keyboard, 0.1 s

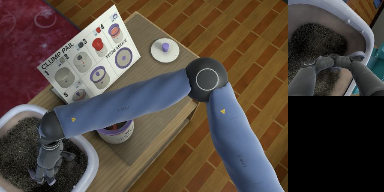R -346 1043 141, -20 90 -38, -25 -42 -87, 0, tips 0 -2 164, 15 -26 119, -15 32 179. Base. Camera 1173, 0 92 40, 100 0 0

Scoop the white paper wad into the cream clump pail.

> a7 f6 w4 i2 j2
